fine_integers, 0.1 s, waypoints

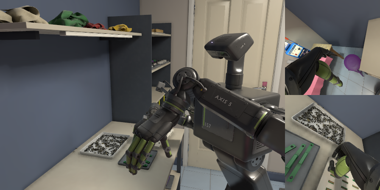R 144 -569 56, -4 7 -100, 56 -82 -8, 4, tips 18 34 106, 18 61 108, 7 44 74, -10 40 66, -21 39 59. L 488 133 362, 0 0 -100, -100 0 0, 96, tips 15 12 123, 21 -106 124, 4 -106 125, -13 -107 122, -28 -104 102. Base. Camera 748 575 662, -46 -85 -24, -88 48 -1
14373,-56922,5643,-29242,-9072,323,359,1790,3364,10579,1826,6069,10760,653,4376,7414,-1020,4006,6600,-2142,3914,5923,48797,13339,36195,22219,-22210,-24,9600,1506,1198,12309,2109,-10564,12424,398,-10618,12530,-1253,-10690,12154,-2814,-10437,10222,0,0,0

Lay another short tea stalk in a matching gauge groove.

21571,-59104,5665,-28927,-8855,484,495,1781,3260,10572,1822,6048,10757,651,4384,7432,-1025,4094,6607,-2114,3912,5923,48836,13331,36176,22215,-22208,-13,9600,1506,1197,12309,2109,-10564,12424,398,-10618,12530,-1253,-10690,12154,-2814,-10437,10222,-9,2,-5
